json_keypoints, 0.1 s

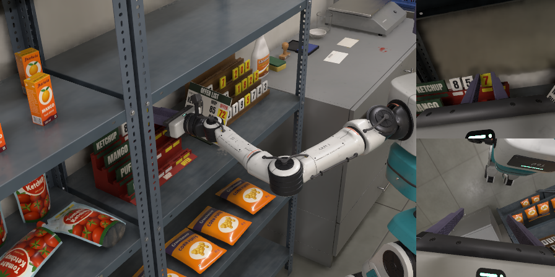R 334 -166 346, 0 0 -100, 0 100 0, 128. L 505 765 155, 83 55 -8, 55 -83 0, 31. Base. Camera -1036 1142 1040, 79 -30 -53, -37 -93 -3
{"right": {"points": [333.6, -166.0, 466.3, 333.6, -239.9, 346.2, 333.6, -91.9, 346.3]}, "left": {"points": [405.2, 698.3, 165.0, 518.8, 743.4, 154.8, 490.6, 785.7, 155.0]}, "base": [0.0, 0.0, 0.000]}

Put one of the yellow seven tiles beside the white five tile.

{"right": {"points": [333.8, -165.6, 466.3, 333.8, -239.6, 346.2, 333.8, -91.6, 346.3]}, "left": {"points": [405.0, 699.7, 166.1, 522.7, 738.5, 155.0, 486.2, 793.3, 155.0]}, "base": [0.3, 0.0, 0.000]}
